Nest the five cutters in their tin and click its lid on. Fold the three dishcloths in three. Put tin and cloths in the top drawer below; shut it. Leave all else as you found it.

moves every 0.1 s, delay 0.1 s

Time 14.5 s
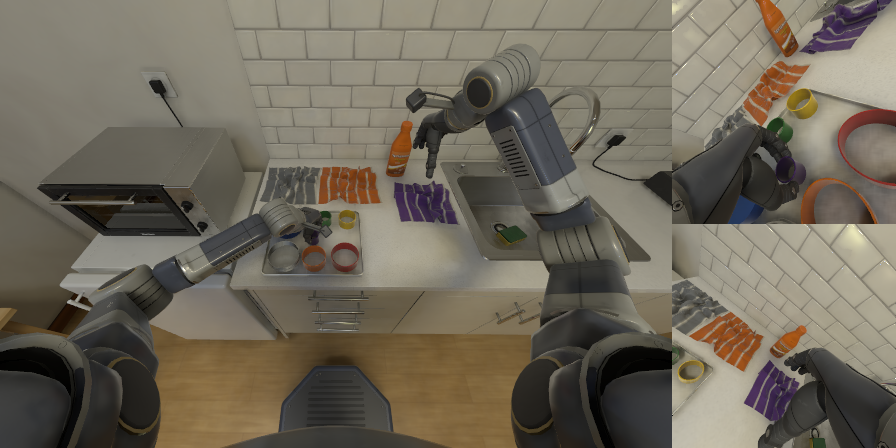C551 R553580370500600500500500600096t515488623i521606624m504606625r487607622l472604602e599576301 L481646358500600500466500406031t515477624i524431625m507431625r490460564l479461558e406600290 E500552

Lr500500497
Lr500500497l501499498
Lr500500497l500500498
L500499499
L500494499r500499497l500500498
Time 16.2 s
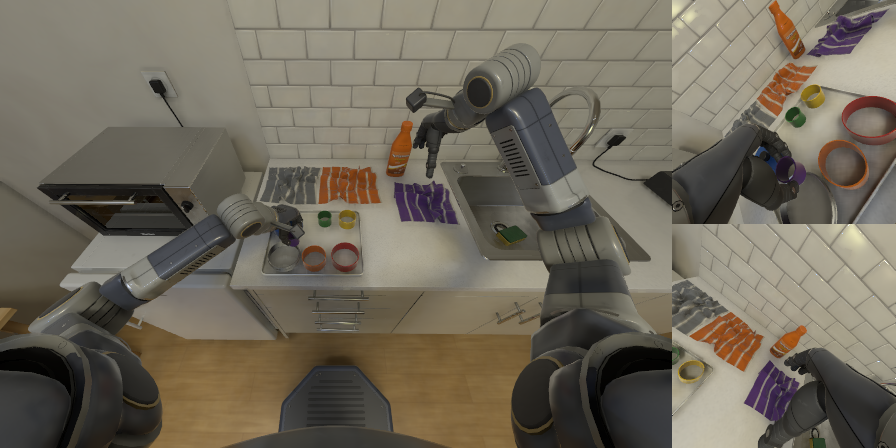C551 R553580370500600500500500600096t515488623i521606624m504606625r487607622l472604602e599576301 L466632347500600500466500406031t515477624i524431625m507431625r490457556l478458551e393597278 E500552

L485508488e492503480
L492511493
L497511497
L500507499
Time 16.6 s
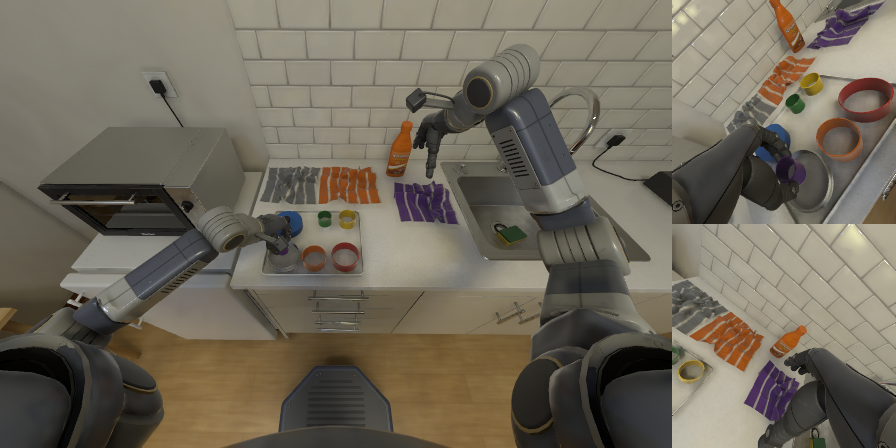C551 R553580370500600500500500600096t515488623i521606624m504606625r487607622l472604602e599576301 L459635342500600500466500406031t515477624i524431625m507431625r490457556l478458551e390599269 E500552

hold
hold
hold
L499501499
L499504499
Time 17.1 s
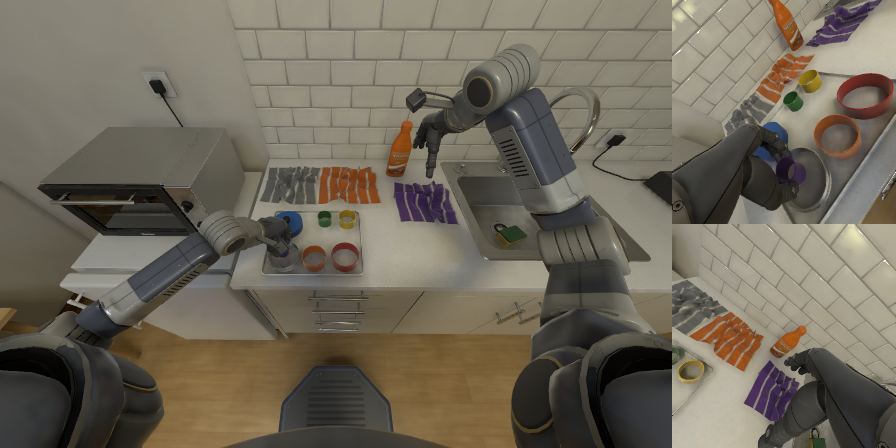C551 R553580370500600500500500600096t515488623i521606624m504606625r487607622l472604602e599576301 L459637342500600500466500406031t515477624i524431625m507431625r490457556l478458551e390599268 E500552

L500508499
L500511499
L500512499
L500511499
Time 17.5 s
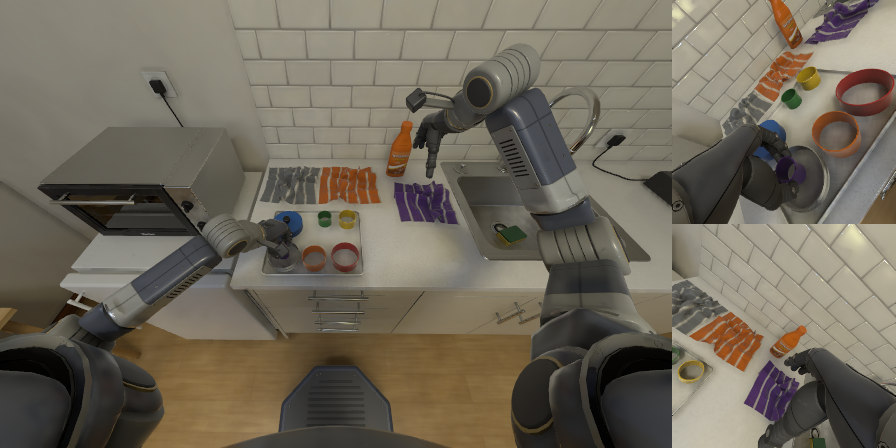C551 R553580370500600500500500600096t515488623i521606624m504606625r487607622l472604602e599576301 L459641342500600500466500406031t515477624i524431625m507431625r490457556l478458551e391601266 E500552

L500508499
L500505499
L500502499
hold
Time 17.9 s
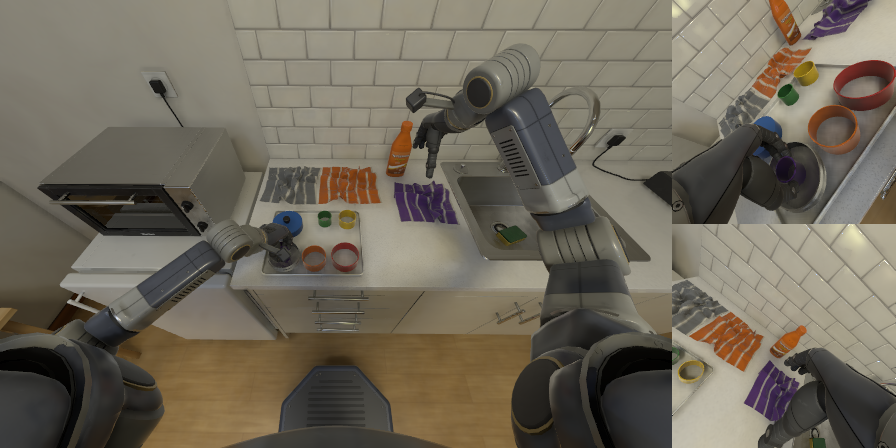C551 R553580370500600500500500600096t515488623i521606624m504606625r487607622l472604602e599576301 L459645342500600500466500406031t515477624i524431625m507431625r490457556l478458551e391603265 E500552

hold
Lt500495499i500503500m500502500
Lt499500500i500500501m500501500
Lt500502500i500498500m500499500
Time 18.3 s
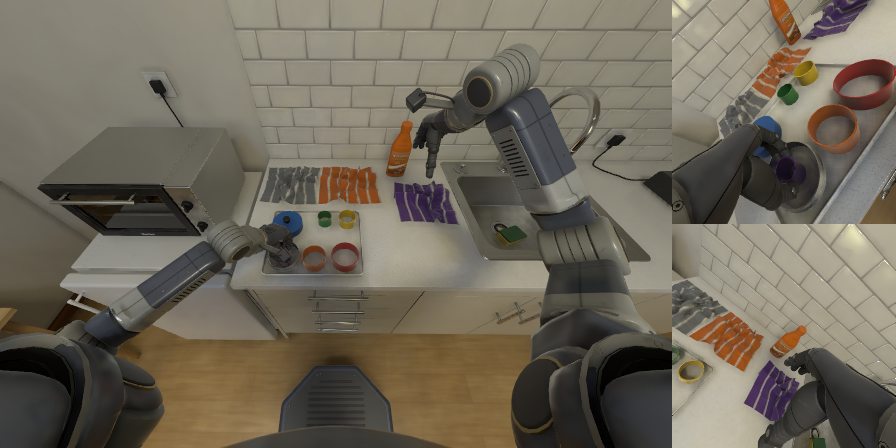C551 R553580370500600500500500600096t515488623i521606624m504606625r487607622l472604602e599576301 L459645342500600500466500406032t515478624i524431626m507431625r490457556l478458551e391603265 E500552

Lt500503500i500497500m500497500
Lt500503500i500496500m500496500
Lt500507500i500492500m500492500r500501502l500501501
Lt500505500m500493500r501503503l501502505
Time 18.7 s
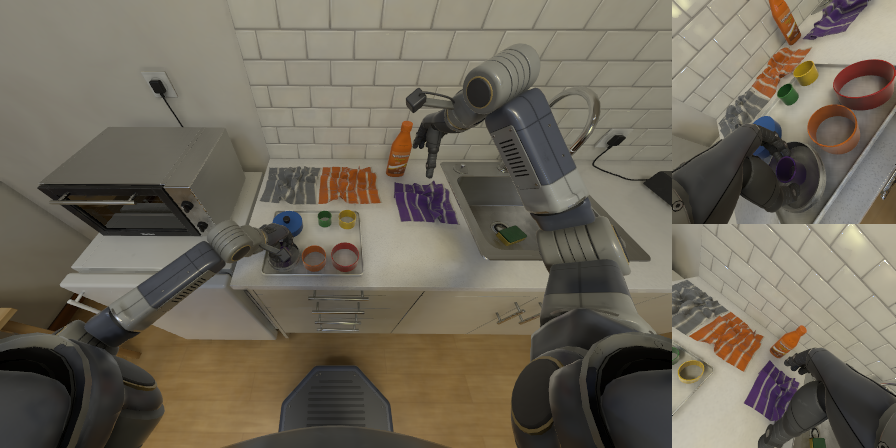C551 R553580370500600500500500600096t515488623i521606624m504606625r487607622l472604602e599576301 L459645342500600500466500406039t515481624i524427626m507427625r490457556l478458551e391603265 E500552

Lr500502506l500501504
Li500498500r500501504l501502504
Ll501501504
Lr500500502l501500504
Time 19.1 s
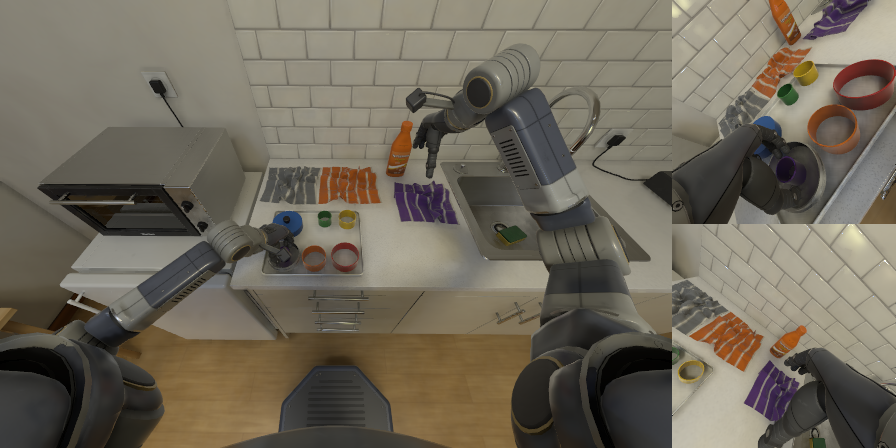C551 R553580370500600500500500600096t515488623i521606624m504606625r487607622l472604602e599576301 L459645342500600500466500406049t515485624i524421626m507421625r490460561l478460555e391603265 E500552

Lr500500502
Lr500500502l500500502
Lr500500502
Lm500499500r500500502
L500497499t500507500i500493500m500492500r500500502
L500491499
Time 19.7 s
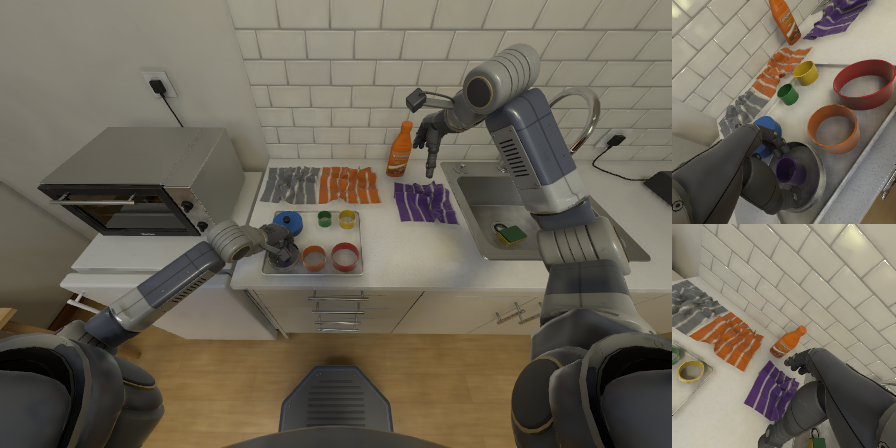C551 R553580370500600500500500600096t515488623i521606624m504606625r487607622l472604602e599576301 L459645342500600500466500406050t515486624i524421626m507421625r490460564l479461560e391603265 E500552

L501484500
L502479501
L506480505e499490517
L511486512
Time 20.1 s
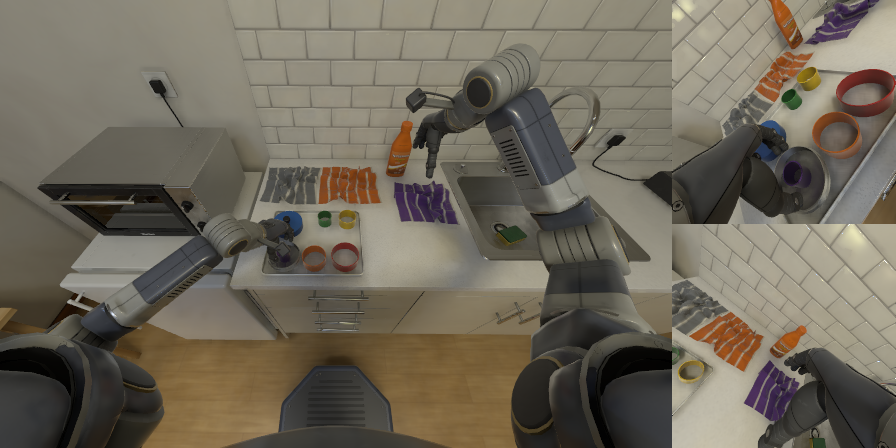C551 R553580370500600500500500600096t515488623i521606624m504606625r487607622l472604602e599576301 L459640342500600500466500406063t515492624i524414626m507414625r490460566l479461560e391601268 E500552

L516493518
L518498521
L519500522
L520500522
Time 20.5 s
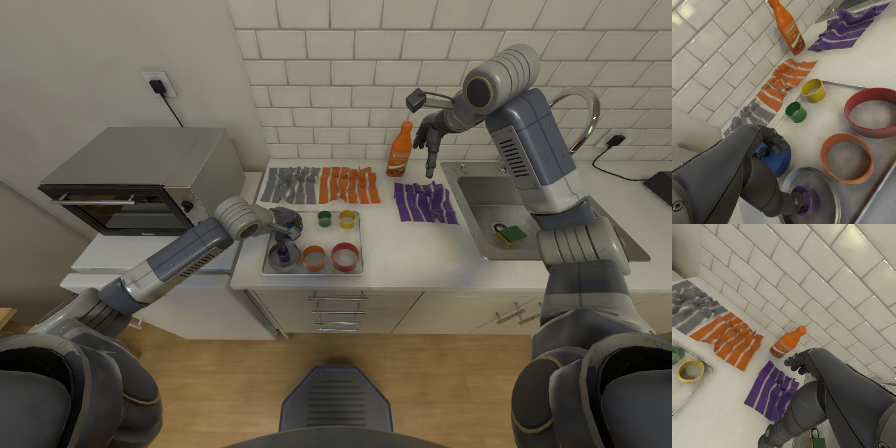C551 R553580370500600500500500600096t515488623i521606624m504606625r487607622l472604602e599576301 L466635350500600499466499406064t515492624i524414626m507413625r490460566l479461560e395598279 E500552

L520499521
L520499521e516493525
L520499522e517492524
L519499523e519493522
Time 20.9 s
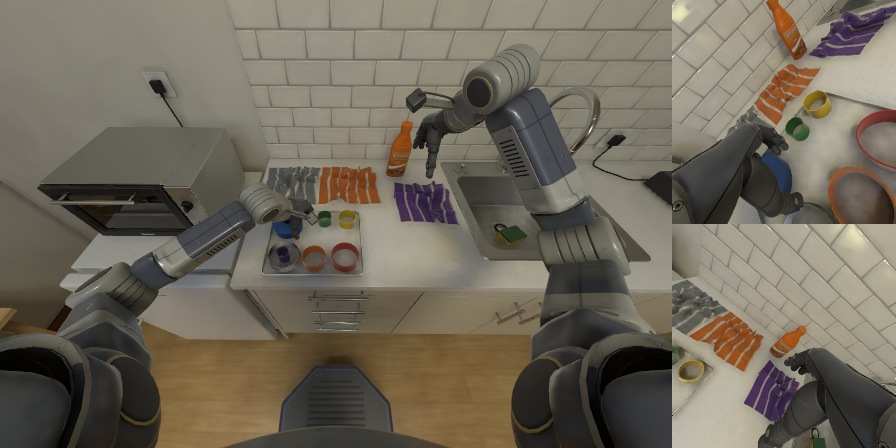C551 R553580370500600500500500600096t515488623i521606624m504606625r487607622l472604602e599576301 L475635360500600499466499406064t515492624i524414626m507413625r490460566l479461560e402596290 E500552

L519500522e520493521
L519500522e520493520
L519500520e521493518
L518501519e520494515
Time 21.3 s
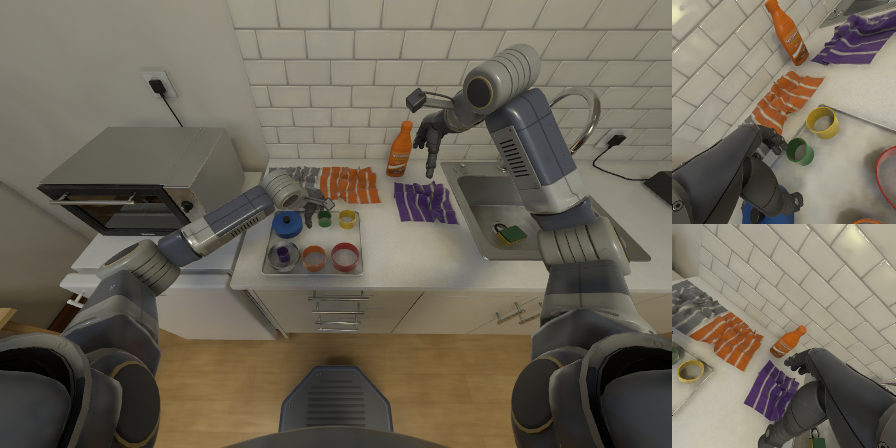C551 R553580370500600500500500600096t515488623i521606624m504606625r487607622l472604602e599576301 L483635371500600499466499406064t515492624i524414626m507413625r490460566l479461560e411592300 E500552

L513504515
L506507507
L502506502
L500503499
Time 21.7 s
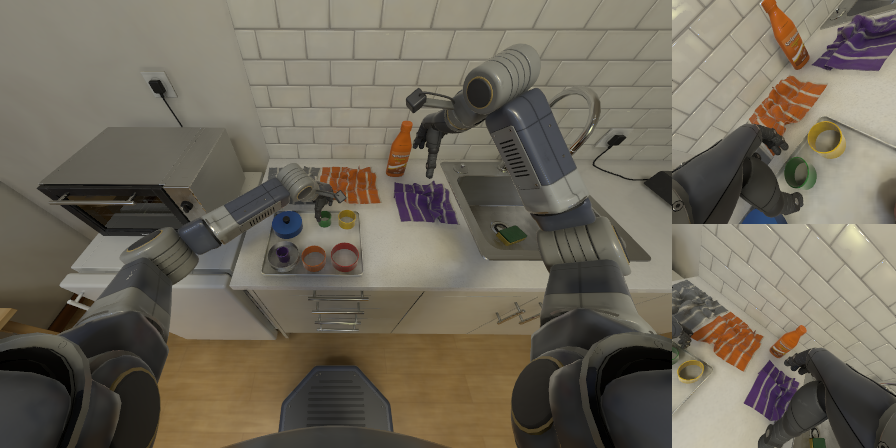C551 R553580370500600500500500600096t515488623i521606624m504606625r487607622l472604602e599576300 L489637378500600499466499406064t515492624i524414626m507413625r490460566l479461560e417591305 E500552

hold
hold
hold
L499503499
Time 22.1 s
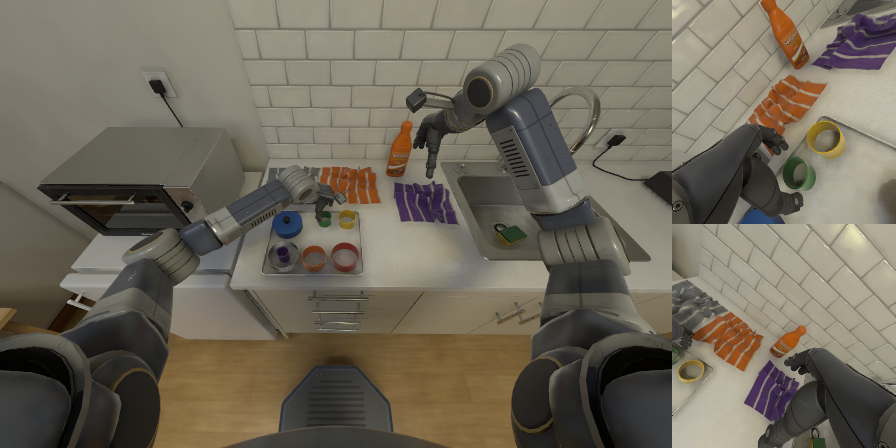C551 R553580370500600500500500600096t515488623i521606624m504606625r487607622l472604602e599576301 L490638378500600500466500406064t515492624i524414626m507413625r490460566l479461560e418591305 E500552

L499506499
L499511499
L499514498
L499512498
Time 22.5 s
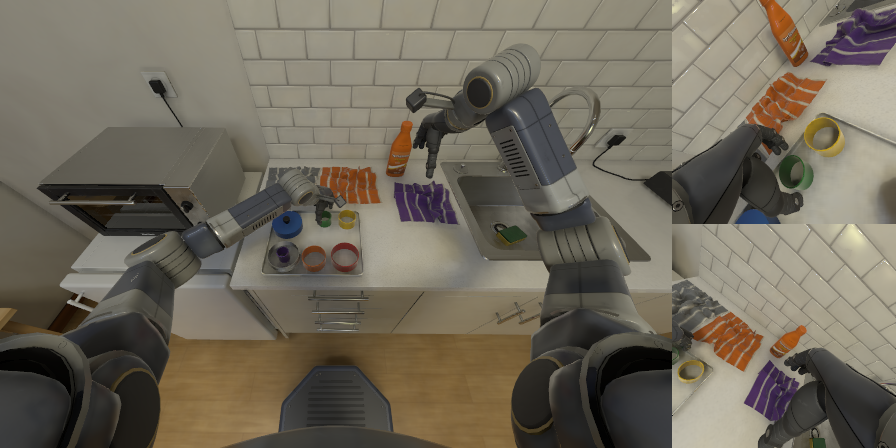C551 R553580370500600500500500600096t515488623i521606624m504606625r487607622l472604602e599576301 L489641378500600500466500406064t515492624i524414626m507413625r490460566l479461560e418593304 E500552

L499508499
hold
hold
hold
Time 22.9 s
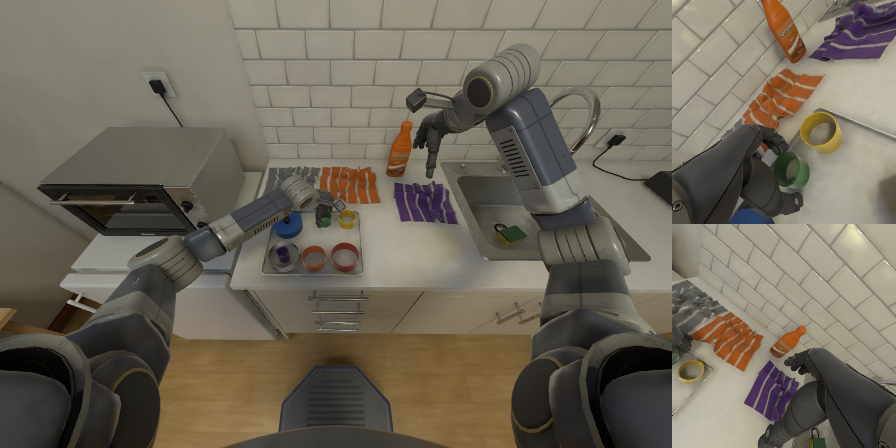C551 R553580370500600500500500600096t515488623i521606624m504606625r487607622l472604602e599576301 L489645378500600500466500406064t515492624i524414626m507413625r490460566l479461560e419595303 E500552

Lt500494500i500504500m500505500
hold
Lt500494500i500504500m500505500
Lt500496500i500505500m500505500
Lt500496500m500505500
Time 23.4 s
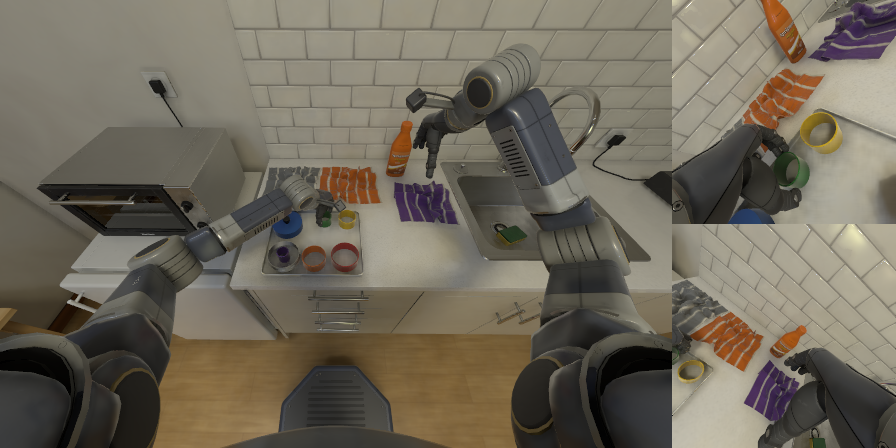C551 R553580370500600500500500600096t515488623i521606624m504606625r487607622l472604602e599576301 L489645378500600500466500406053t515486624i524418626m507419625r490460566l479461560e419595303 E500552

L500500499t500496500i500505500m500505500
Lt500496500i500505500m500505500
Lt500501500i500506500m500501500
Lt500499500i500501500m500501500
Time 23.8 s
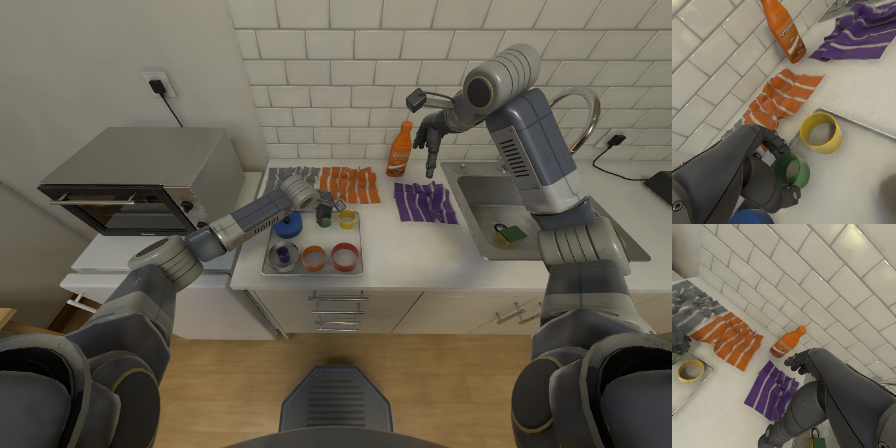C551 R553580370500600500500500600096t515488623i521606624m504606625r487607622l472604602e599576301 L489645378500600500466500406045t515484625i524424626m507424626r490460566l479461560e419595303 E500552

Lt501493499i500502499m500503499r500500499l500500499
Lt501487498i499503499m499505498r500500497l501500497
Lt501489498i499504499
Lt500489499i499506500m500506499r500500497l501499497
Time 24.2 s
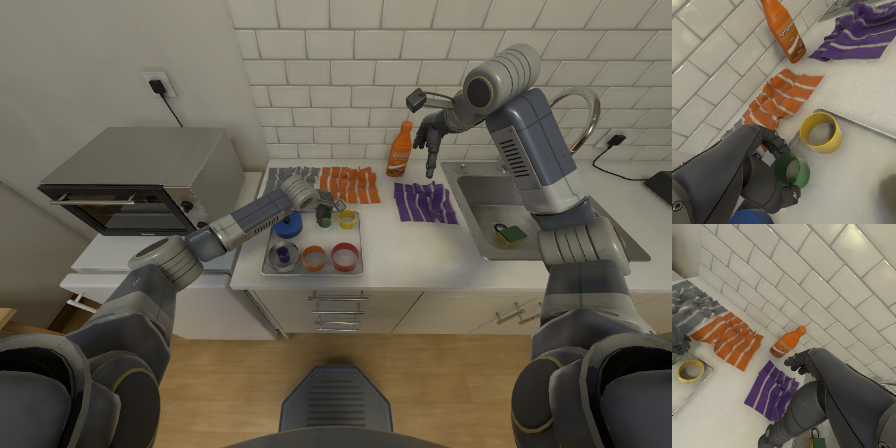C551 R553580370500600500500500600096t515488623i521606624m504606625r487607622l472604602e599576301 L489646378500600500466500406044t515483624i524424625m506424625r490460564l479461558e419595303 E500552

Lt500490499i500506499r500500497l501499497
hold
Lm500505499r500500497l500500498
hold
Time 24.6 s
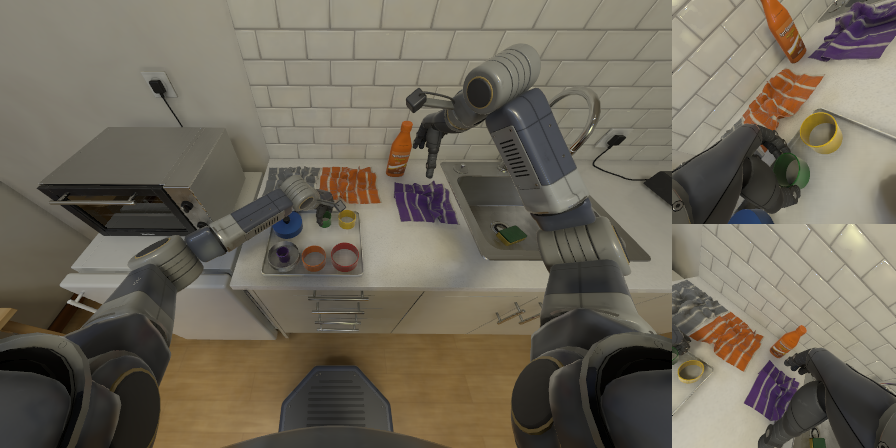C551 R553580370500600500500500600096t515488623i521606624m504606625r487607622l472604602e599576301 L489646378500600500466500406043t515483624i524425625m507425625r490460561l479460555e419595303 E500552

L499496499r500499497l500500498
L499491499
L500484499
L500476499r499499498l500499499e497488506
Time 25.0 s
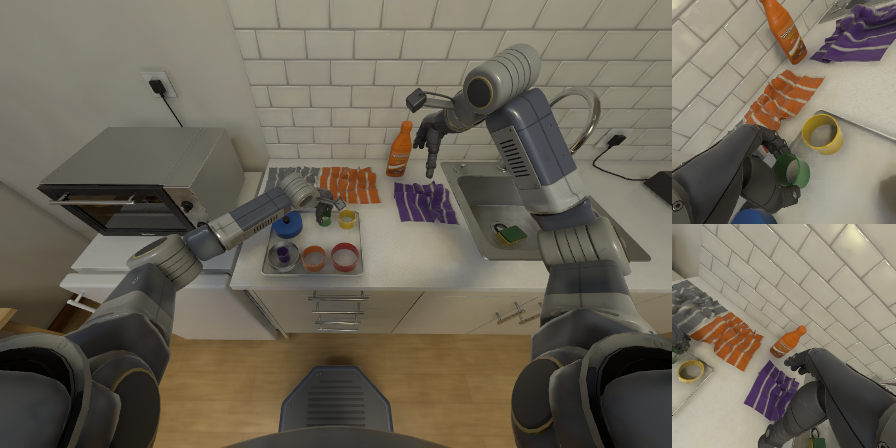C551 R553580370500600500500500600096t515488623i521606624m504606625r487607622l472604602e599576301 L489643378500600500466500406043t515483624i524425625m507425625r490459558l479460553e418594303 E500552

L498473497e495486506
L496475494
L492481489r500498499l500499499
L486490483
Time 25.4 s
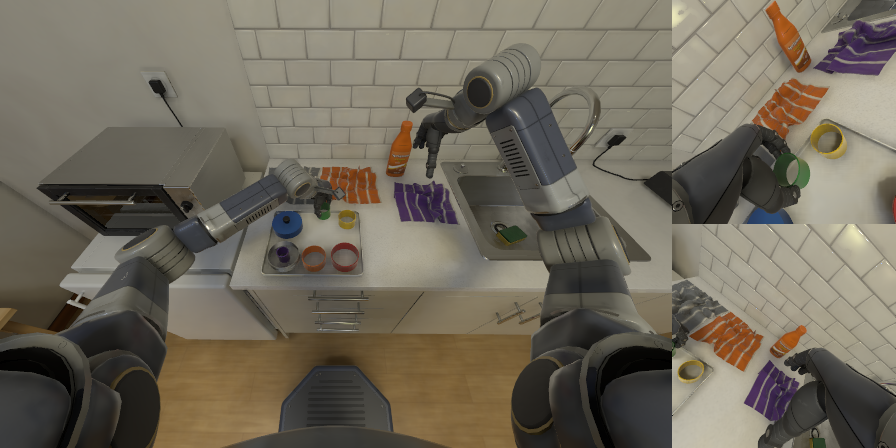C551 R553580370500600500500500600096t515488623i521606624m504606625r487607622l472604602e599576301 L489633377500600500466500406043t515483624i524425625m507425625r490458556l478459552e416590305 E500552

L482497479
L480500477
L480500476
L481500476e481504482
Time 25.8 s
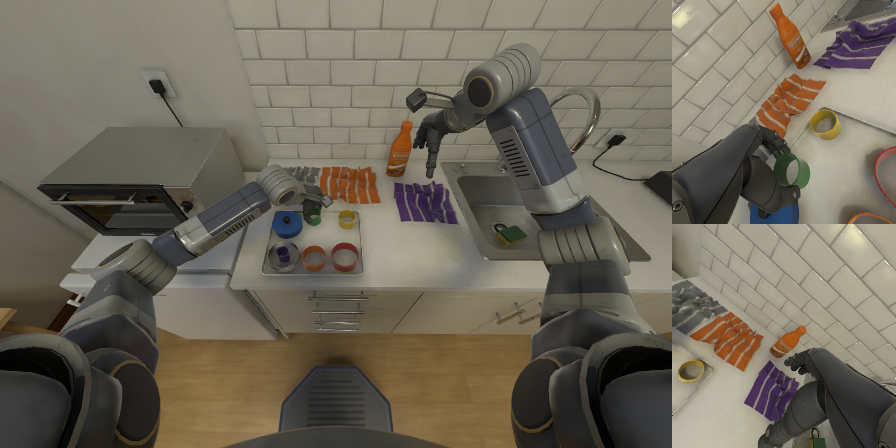C551 R553580370500600500500500600096t515488623i521606624m504606625r487607622l472604602e599576301 L481631369500600500466500406043t515483624i524425625m507425625r490457556l478458551e408592299 E500552

L481500477
L481500477
L481499477
L481499476
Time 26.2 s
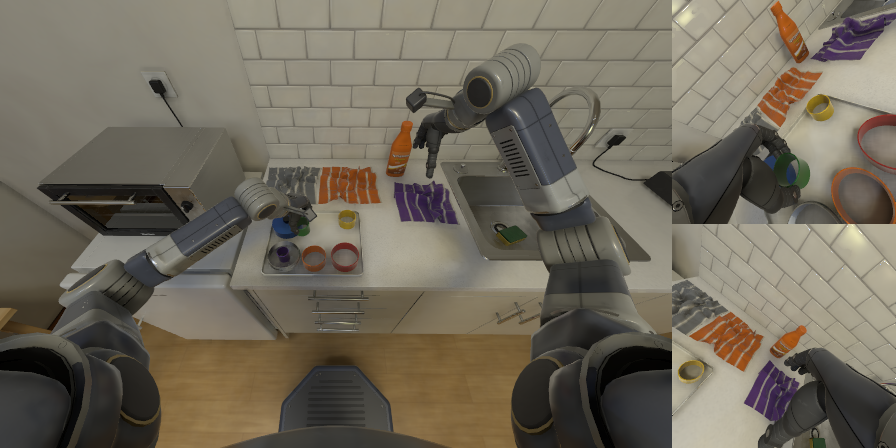C551 R553580370500600500500500600096t515488623i521606624m504606625r487607622l472604602e599576301 L472631357500600500466500406043t515483624i524425625m507425625r490457556l478458551e400595289 E500552

L480500476
L480500477e484501475
L482501478
L484502479
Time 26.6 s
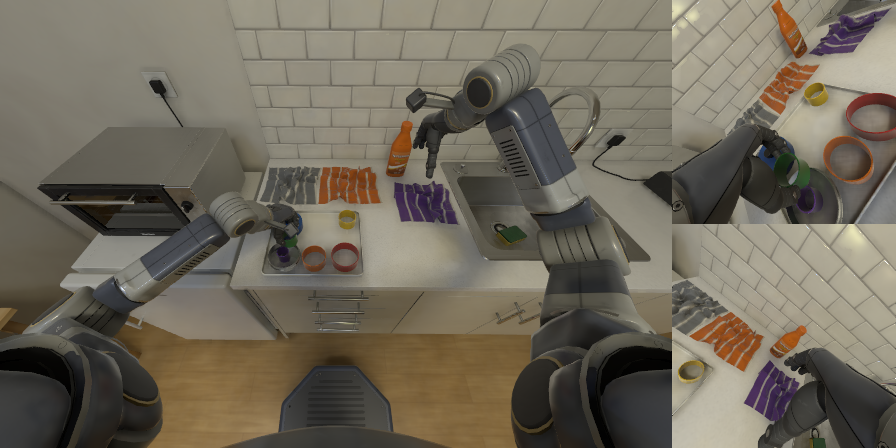C551 R553580370500600500500500600096t515488623i521606624m504606625r487607622l472604602e599576301 L463631347500600500466500406043t515483624i524425625m507425625r490457556l478458551e393597278 E500552

L488505484
L493508492
L498507497
hold
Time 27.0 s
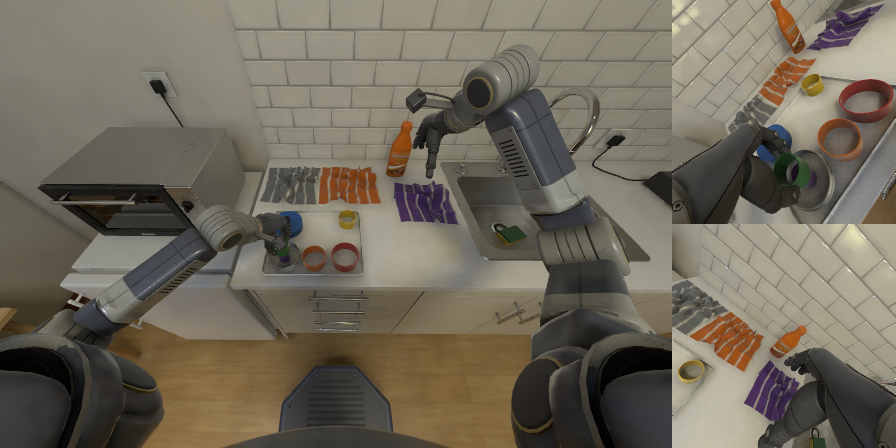C551 R553580370500600500500500600096t515488623i521606624m504606625r487607622l472604602e599576301 L459634342500600500466500406043t515483624i524425625m507425625r490457556l478458551e390599269 E500552

hold
hold
hold
L500502499
L500505499
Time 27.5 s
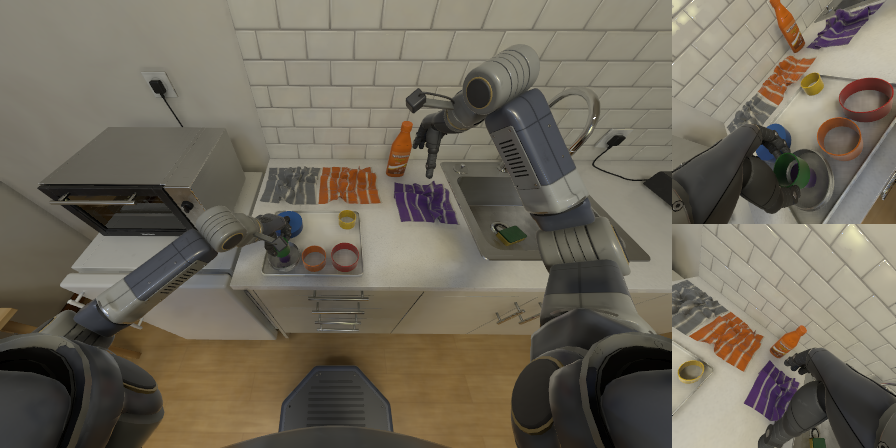C551 R553580370500600500500500600096t515488623i521606624m504606625r487607622l472604602e599576301 L459634342500600500466500406043t515483624i524425625m507425625r490457556l478458551e390599268 E500552

L500508499
L500510499
L500512499
L500513499
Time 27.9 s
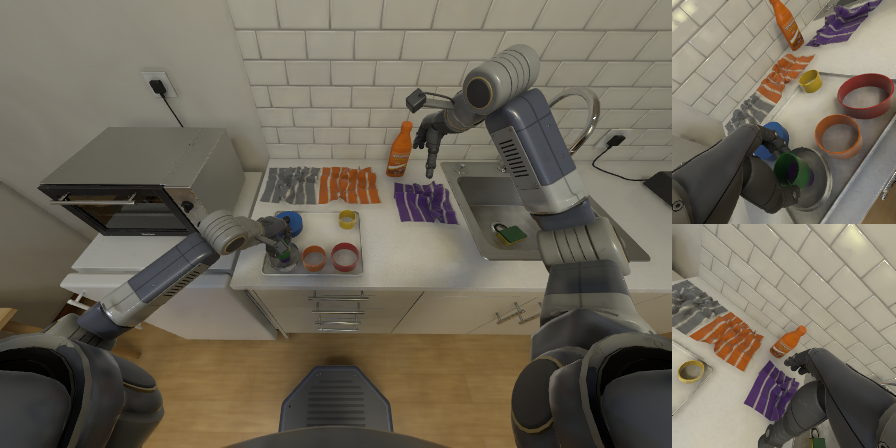C551 R553580370500600500500500600096t515488623i521606624m504606625r487607622l472604602e599576301 L459638342500600500466500406043t515483624i524425625m507425625r490457556l478458551e391601267 E500552

L500512499
L500511498t502489499i499505500
L499508499
L500505499
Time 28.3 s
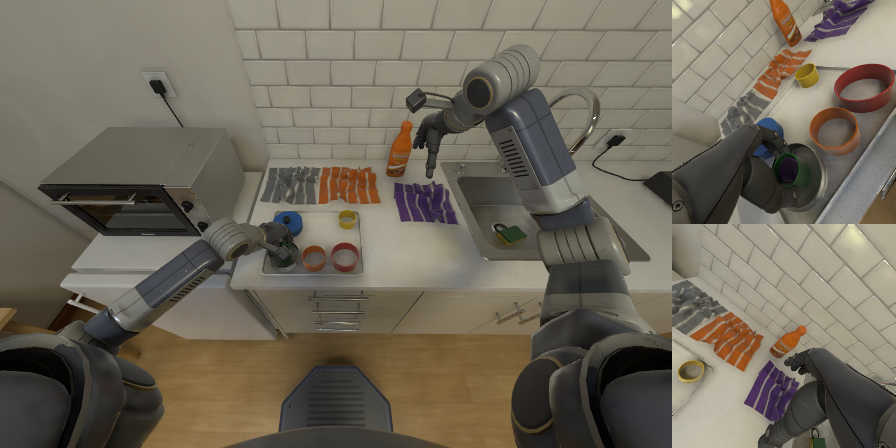C551 R553580370500600500500500600096t515488623i521606624m504606625r487607622l472604602e599576301 L459644342500600500466500406043t515483624i524425625m507425625r490457556l478458551e392603265 E500552

L500503499
hold
hold
Lt500495499i500503499m500503499
Lt500501500i500501500m500501500
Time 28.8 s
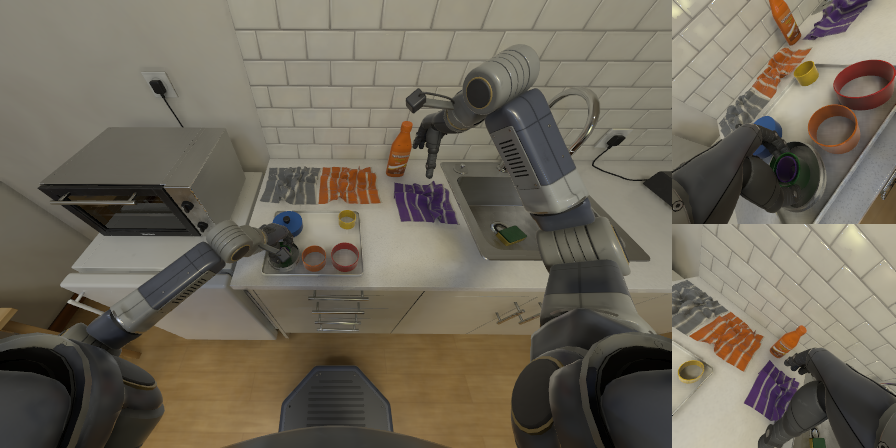C551 R553580370500600500500500600096t515488623i521606624m504606625r487607622l472604602e599576301 L459645342500600500466500406044t516483625i524425626m507425625r490457556l478458551e392604264 E500552

Lt500501500i500498500m500498500
Lt500502500i500497500m500497500
Lt500503500i500496500m500496500
Lt500506500i500493500m500494500r500501502l500501501
Lt500505500r500504504l501503503
Lt500502500i500497500r500501505l501502505
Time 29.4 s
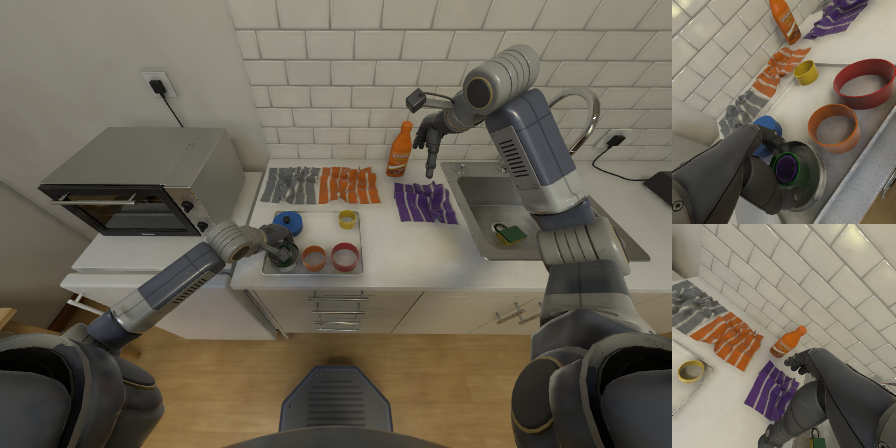C551 R553580370500600500500500600096t515488623i521606624m504606625r487607622l472604602e599576301 L459645342500600500466500406053t516487625i524420626m507420625r490457556l478459551e392604264 E500552

Lr500501503
Lr500499505l500500502
Ll500500502
Lt499500500
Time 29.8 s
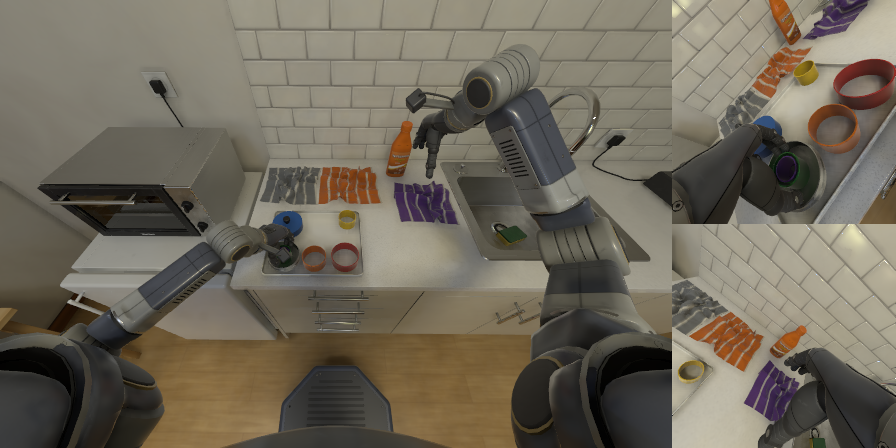C551 R553580370500600500500500600096t515488623i521606624m504606625r487607622l472604602e599576301 L459645342500600500466500406058t516490625i524416626m507417625r490459562l478461556e392604264 E500552

Lr500500502l501500502
hold
Lr500501501l500500502
L500496499t500509500i500492500m500491500r500501501e497496503
L500490499l500500501
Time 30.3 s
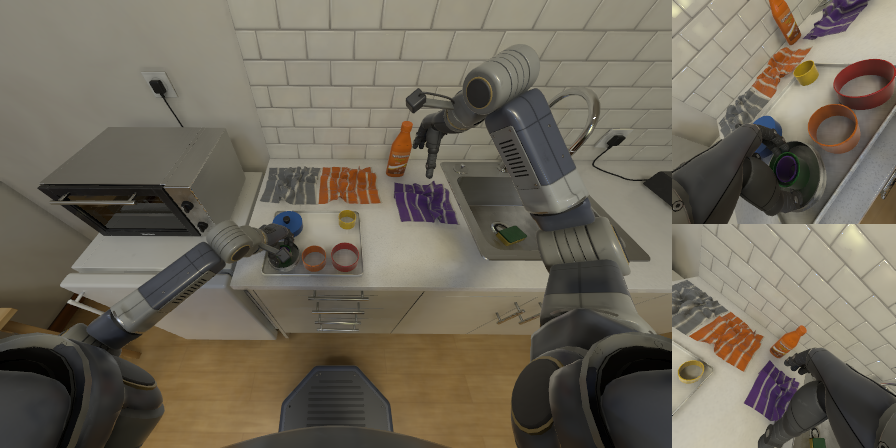C551 R553580370500600500500500600096t515488623i521606624m504606625r487607622l472604602e599576301 L459645342500600500466500406058t515490625i524416626m507417625r490459565l479461559e392604264 E500552

L502484500
L505479502
L511481506
L520490512
